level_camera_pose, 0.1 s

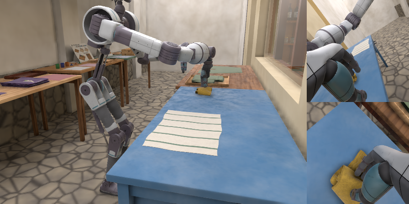R 369 404 1764, -7 79 -62, 10 62 78, 37, tips 21 30 153, 30 88 154, 6 88 154. L 238 309 1994, -4 91 -42, 10 42 90, 52, tips 21 -22 153, 30 -94 155, 6 -95 154. Base. Camera 1272, 0 28 96, 100 2 0
R592601691493579438510562578037t500500500i500500500m500500500 L559577748496591458510542590052t500500500i500500500m500500500 B500500500

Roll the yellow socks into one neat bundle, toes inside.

R592592693495590457512543589047t500495500i500505501m500505501 Lm500499501
